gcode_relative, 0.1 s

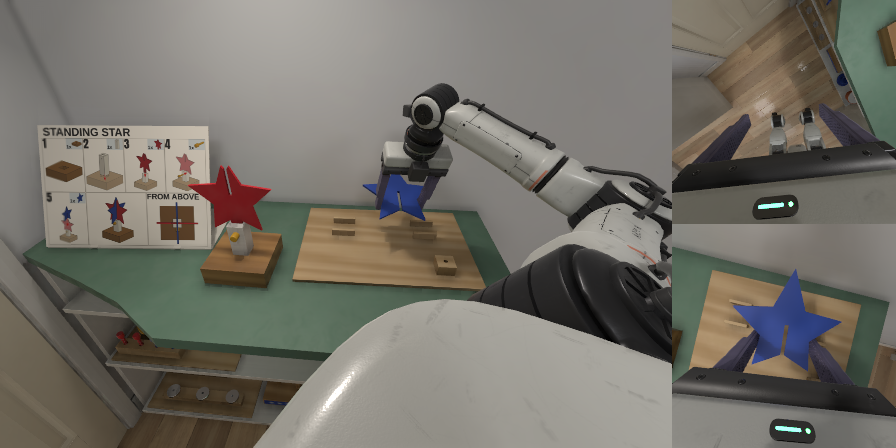R 294 -686 118, 22 -26 -94, -85 -52 -6, 88. L 440 25 302, 0 0 -100, 0 -100 0, 128. Base. Head -60 35. Camera 114 -76 491, 41 -71 -57, -86 -50 0

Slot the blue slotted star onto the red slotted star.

T1 G91 G1 X11.8 Y10.2 Z9.3 A-2.9 B-2.7 C0.7 S78.6
